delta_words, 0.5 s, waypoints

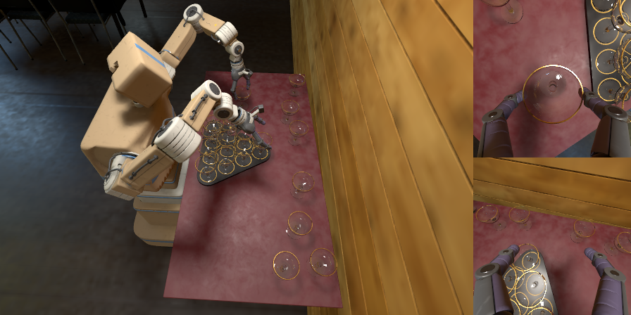R 116 737 594, 68 73 9, 13 0 -99, 109, tips 0 -63 146, 0 62 146. L 30 854 967, 16 98 -13, -62 0 -78, 85, tips 0 52 146, 0 -49 147. Base. Camera 1009, 0 84 55, 100 0 0

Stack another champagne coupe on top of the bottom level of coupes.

R right 61 down 50 near 143 tipnear 1 ccw 5 tipleft 5 open 1t500499500i500500500 L left 51 up 73 near 69 cw 11 close 15t500485500i500521499 B500500500
